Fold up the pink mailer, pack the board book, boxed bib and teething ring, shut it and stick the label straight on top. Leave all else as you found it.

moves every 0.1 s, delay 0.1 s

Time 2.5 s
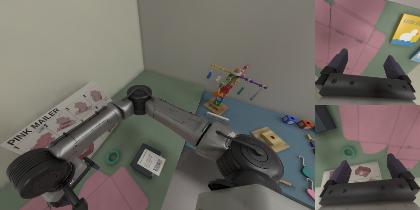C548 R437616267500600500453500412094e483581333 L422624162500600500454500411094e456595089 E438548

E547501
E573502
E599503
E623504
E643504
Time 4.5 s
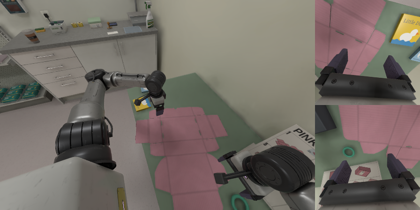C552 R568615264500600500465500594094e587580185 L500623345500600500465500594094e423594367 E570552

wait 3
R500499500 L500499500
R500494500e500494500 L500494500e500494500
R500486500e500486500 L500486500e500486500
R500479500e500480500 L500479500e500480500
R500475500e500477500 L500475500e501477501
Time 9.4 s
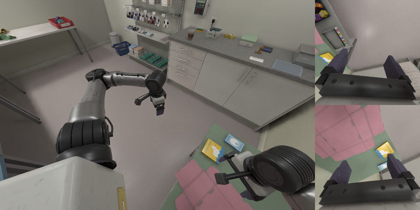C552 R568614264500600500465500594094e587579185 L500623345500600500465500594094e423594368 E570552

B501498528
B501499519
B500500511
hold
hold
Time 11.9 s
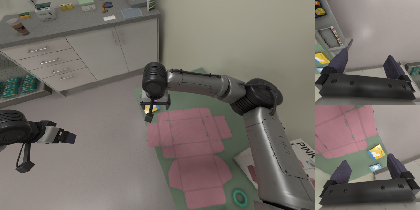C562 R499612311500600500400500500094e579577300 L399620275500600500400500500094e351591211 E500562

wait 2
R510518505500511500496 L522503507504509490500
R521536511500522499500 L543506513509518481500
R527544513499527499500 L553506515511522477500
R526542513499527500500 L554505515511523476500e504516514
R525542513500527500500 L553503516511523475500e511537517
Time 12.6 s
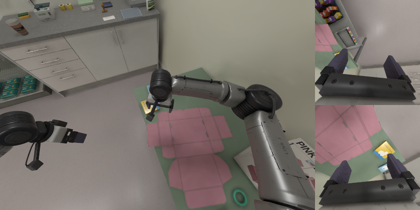C562 R506624314501600499403501525094e585584298 L413623279522597507404520521094e351591213 E500562

R525541513500527499500 L553502515511522475500e519552520
R525541513500527499500 L553502514511522476500e524556521
R525541512499527499500 L552504512510522478500e529555524
R525541512499527499500 L550510507508519488500e531546529
R525541513500526499500 L548518503506516500500
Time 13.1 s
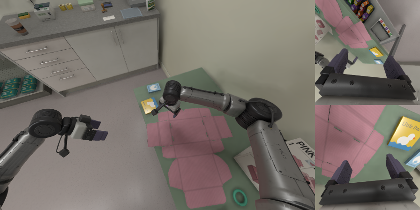C562 R519646321501600497428503569090e595596292 L441624286564577506437547562094e361615224 E500562

R525541512500526499500 L547524499505513507500
R525541512500527500500 L547527498504511510500
R524541512500527500500e507517489 L547527497504510511500
R523537512500525499500 L546527497504510512500
R514523508500515499500 L545527497503509512500
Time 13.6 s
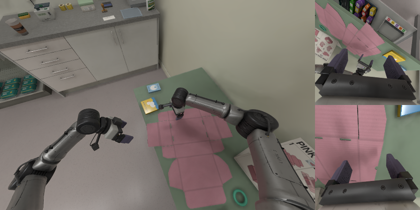C562 R532668328501600496470504595090e600607286 L467637286556583498451536579094e380632244 E500562

R505508503500505500500 L545527498503509511500
R500500500 L546526498504510511500
L546526498504511511500
L546526497504510511500e551512521
L546527497504510511500
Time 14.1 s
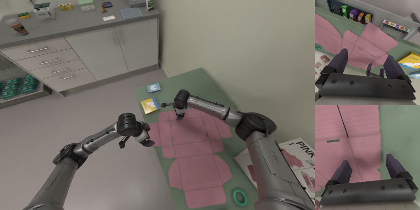C562 R536674330501600495483505599090e600610285 L491651285537593495461521590094e405641259 E500562

L546527497503510511500
L546526498503510511500
L546526499504510511500
L546526498504510511500
L545526498504510511500
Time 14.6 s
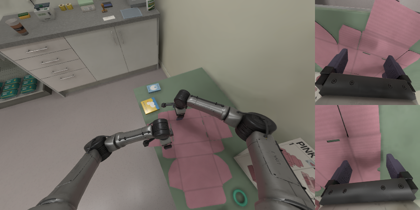C562 R536674330501600496483505598090e600610285 L516666284516599496475508597094e432643268 E500562

L543525498504509510500
L530526499502506507500
L515526500501503503500
L503523500
L499517500
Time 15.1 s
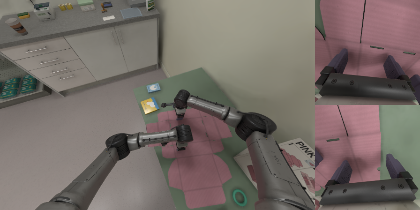C562 R536674330501600495483505598090e600610285 L534680283500600500488500599094e454642270 E500562

L499513500500500500500
hold
hold
hold
hold
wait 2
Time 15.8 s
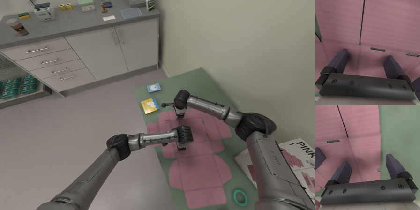C562 R536674330501600496483505598090e600610285 L535681283500600500488500599094e455642270 E500562

R502499500
hold
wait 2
R500508498
R500517498
R500519498
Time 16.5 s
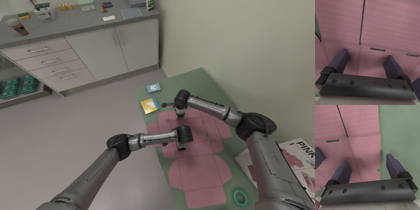C562 R536675330501600496483504598090e600610284 L535681283500600500488500599094e455642270 E500562

R500515499
R501509495
R502504491
R502503488
R502503487499500501500
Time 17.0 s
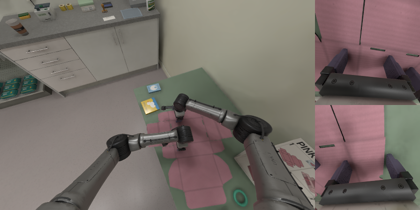C562 R536682328501600497483503599090e599614283 L535681283500600500488500599094e455642270 E500562

R502502490498500505500
R502501490496500510500
R502501491495500513500e514501491
R501500491495501513500
R499499491492505508500
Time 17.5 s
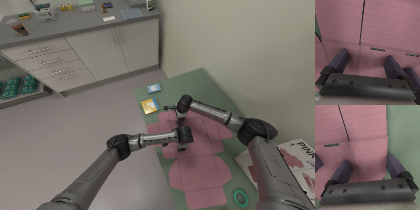C562 R536681327488599496484502599091e604614279 L535681283500600500488500599094e455642269 E500562

R497497491489509503500
R497493492485507499500
R499490492482502498500
R500489491481500497500
R500490491482499495500
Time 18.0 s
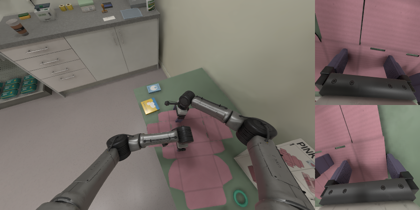C562 R535677327481596479494520598091e602614281 L535681283500600500489500599094e455642269 E500562

R500493491483496493500
R501496492483493491500 L498513500
R501497492483493490500
R501496492483493490492
R501494491480494492500
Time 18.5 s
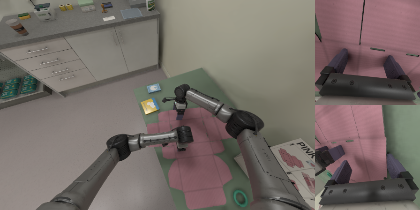C562 R536673327496588453492546588091e590611288 L535681283500600500489500599094e455642269 E500562

R500493490479495494500e468494511
R501490488e489489508
R502490484497498499492e512490501
R503495485509499500500
R502502488518500502492
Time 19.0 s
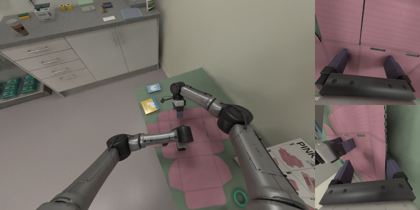C562 R536668323507576436491565576077e582607292 L535681283500600500489500599094e455642270 E500562

R502505491523500503500
R502507492524500503492
R501511495524499503500
R500514497522499503492
R500510498514500502500
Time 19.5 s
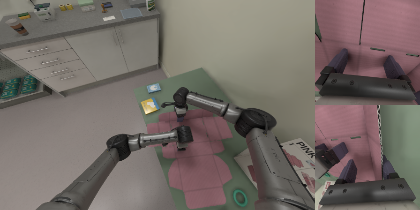C562 R537671320504596471489530595062e599606287 L535681283500600500489500599094e455642270 E500562

R500504498505500501492
hold
R500501497500499500492
hold
R501501497500500500492
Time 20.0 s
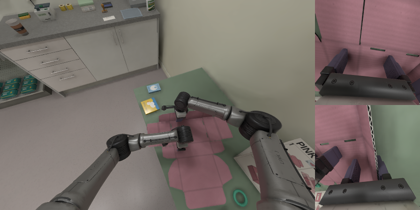C562 R536673320502599483489517598039e602607285 L535681283500600500489500599094e455642270 E500562

hold
R501501498500500500492
hold
R501501498499499499492
hold
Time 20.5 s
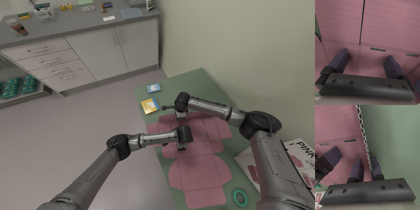C562 R536674320501599483489517598023e602607285 L535681283500600500489500599094e455642270 E500562

R501501498500500500494
hold
R501501497500500500497
hold
R501500497500499500497
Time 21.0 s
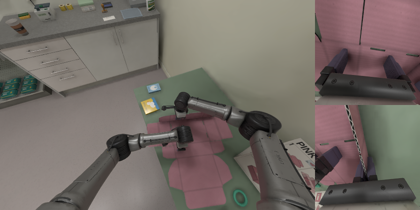C562 R536674320502599483489517598004e602607285 L535681283500600500489500599094e455642270 E500562

hold
hold
hold
L497490500
L492470499
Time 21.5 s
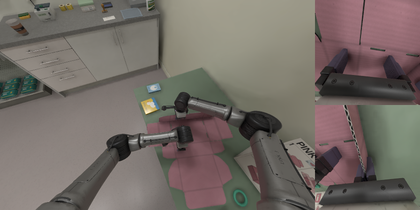C562 R536674320502599484489516598002e602607285 L535681283500600500489500599094e455642270 E500562

L475467497e475490514
R499500501500500500500 L456479497e454483520
R498501501 L443490495e443482517
R497501503 L441493494e442488506
R492500516501497500500e486496509 L443494493
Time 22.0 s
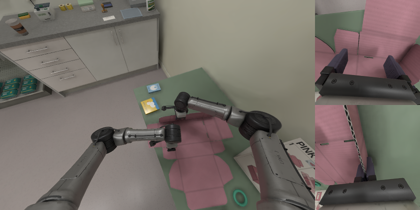C562 R536673320502598482488518598002e602607285 L516669281500600501488499599094e438636277 E500562

R484499529501493500500 L444494494
R473499532501487500500 L442494498499499500500
R466501524501482500500 L442494503498497499492
R463501513501478500500 L446495511495492497500
R464501504501477500500 L452497521493488495500
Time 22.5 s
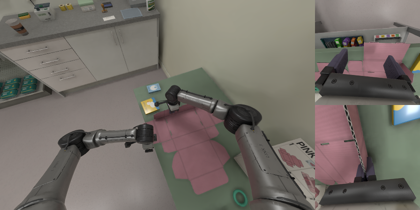C562 R524673332506598483467519593002e587606292 L486666280502600498485502599094e408631272 E500562

R467501498501476501500 L459497533491484493500
R471501493501476501500e477497505 L466498541490481492492
R476501486501476501500 L471498545489480492500
R481500480501476501500 L473499547489479491492
R488501473501476500500 L473499548489479491500
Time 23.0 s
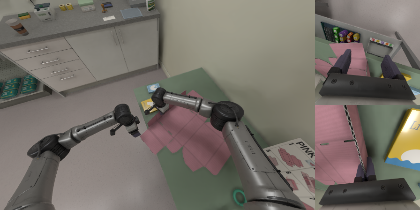C562 R509674328513598488430518569002e572605296 L466665300518597483456523587074e389624264 E500562

R495501469500477500500 L473498547489479491492
R502501466500477500500 L474498547489479491500
R507500466500477500500e515496499 L474498547489479491492
R512500466500476500500e518494499 L474498548489479492500
R516500468500477501500e521495498 L474498548489479492492
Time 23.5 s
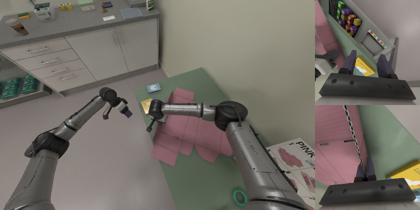C562 R509673309517598495406518528002e577604295 L450663328545586475432551553054e390621268 E500562

R521501469500478501500 L474498549489478491500
R525501469500480500500 L476498545490480492492
R527501467500483500500 L485499528494488495500
R526500466500486500500 L496500510498496499492
R526501464500487500500
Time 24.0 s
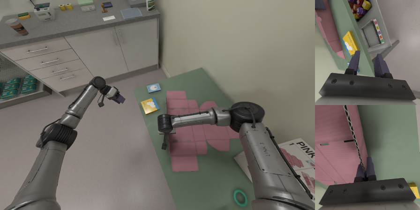C562 R520673294518598501402518495002e588602293 L440662346561576478428565526034e397618275 E500562

R527501465500488500500e525496491 L501501499500500501492
R528501467500488501500e525495490
R528500468500488501500 L500501500500500500492
R529500468500488500500
R530501468500488500500 L500500499500500500494
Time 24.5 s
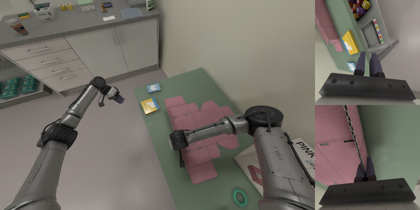C562 R535673276517598505406518472002e602600288 L440662346561577478428564526015e397618276 E500562

R531501470499487500500
R529500473499488501500 L501500501500500500497
R518500483500493501500
L500500500
R500501500
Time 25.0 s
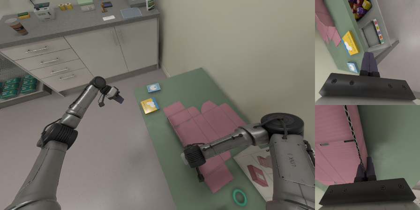C562 R548673263516598508413518455002e614599280 L440662346561576478428565526000e397618276 E500562

hold
hold
R499500500 B500500499
R498500501 B500500498
B500500497
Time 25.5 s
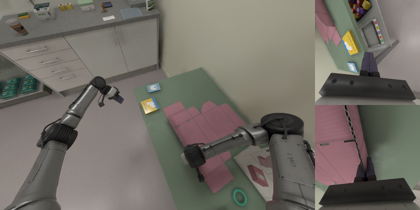C562 R548673263516598508413518455002e614600280 L440662346561576478428564526000e397618276 E500562

R498501502500499501500 B500500496
R497501502 B500500494
R496500502500499500500 B500500493
R496500502500498500500 B500499492
R495500502500498501500e495497505 B500499491
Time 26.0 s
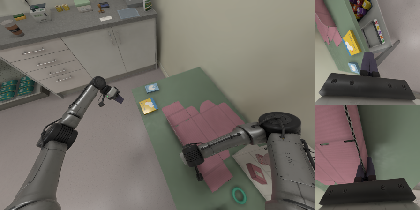C562 R546673264516598508413518453002e613600281 L440662346561577478428564526000e397618276 E500562

R495500503500498501500 B501500490
R494500504500498501500 B501500489
R492500505500497501500 B500499487
R493500503500497501500 B500499486
R493500503500497501500 B500500485
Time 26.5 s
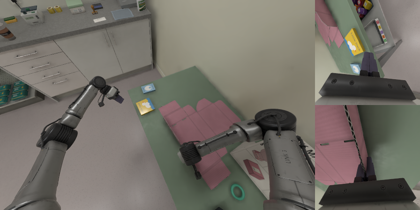C562 R543673266515598509416518449002e609599284 L440662346561577478428564526000e397618275 E500562

R492501505500497501500 B500500484
R490501505500497501500 B500499483
R490500504500496501500 B501499482
R491500504500496501500 B501499482
R490500505500496501500 B500499481
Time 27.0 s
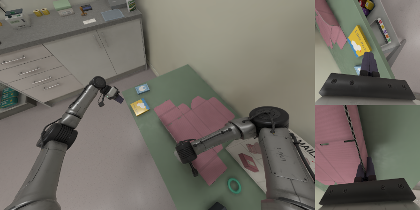C562 R539673268515598510419518444002e605599287 L440662346561576478428564526000e397618275 E500562

R489500504500496500500 B500499480
R488500504500496500500 B501500479
R488500505500496501500 B501499478
R487500505499496501500 B500499477
R488501503500495501500 B500499477
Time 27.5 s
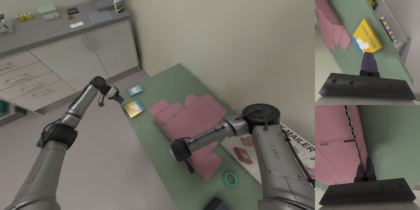C562 R533673271514598511423518438002e599599290 L440662346561577478428564526000e397618275 E500562

R488501503500495501500 B501499477
R487500504500496501500e487497506 B501499476
R486500505500496501500 B500499475
R487500503500495500500 B500500475
R487501502500495500500 B501500475
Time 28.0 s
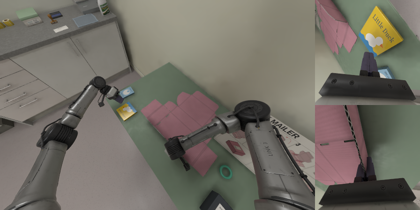C562 R526673273513598512429518432002e591599293 L440662346561577478428564526000e396618275 E500562

R485500503499495501500 B501499475
R485500504499495501500 B501499475
R486500503500495501500 B501499475
R486500502500495501500 B501499475
R486500501500495501500 B501499475
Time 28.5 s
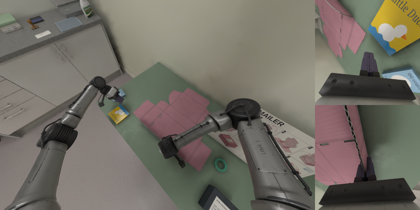C562 R518673274512598514436518425002e584599296 L440662346561577478428564526000e396618275 E500562

R486500502500495500500 L500500500 B500499474
R486500502500495500500 B500499475
R486500501499495501500 B501500475
R486500501499496501500 B501500475
R486500501499496501500 B501499476
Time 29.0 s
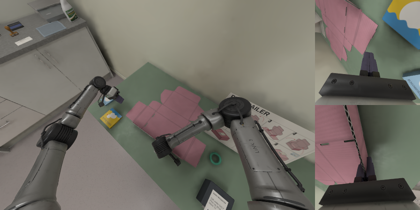C562 R511673275510598514443518420002e577599297 L440662346561576478428564526000e396618275 E500562

R487501499500495500500e486498503 B501499476
R487501499500495500500e486498503 B501499477
R487500500500496501500e488499502 B500500477
R488500500499496501500 B500500478
R487500499499496501500 B501500478
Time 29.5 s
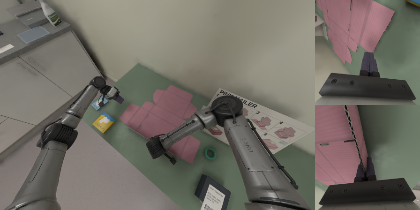C562 R504673275509598516451518415002e570599298 L440662346561577478428564526000e397618275 E500562

R488500499499496501500 B501499479
R488500499500496500500 B501499480
R490500499500496500500 B501500481
R490501499500497500500 B500500481
R490500499499497501500 B500499482
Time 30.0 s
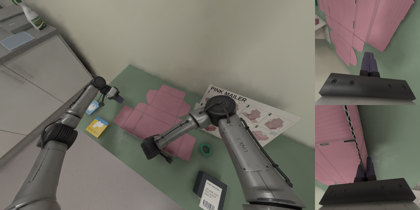C562 R498673275508598516457518412002e564599299 L440662346561577478428564526000e397618275 E500562

R492500498499497501500 B501500483
R492500498499497500500 B501500485
R491500499500497500500 B500499486
R493501498 B500500487
R494501498499498500500 B500500487
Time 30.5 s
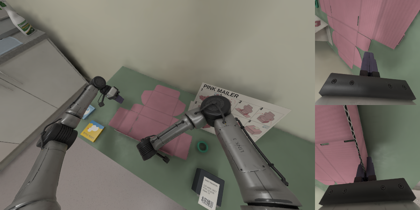C562 R493673274507598517462518409002e559599299 L440662346561577478428564526000e397618275 E500562

R493500499499498501500 B500500488
R495500499499498501500 B501500490
R495500499500498500500 B501500491
R495500500 B500500492
R497501500 B500500493
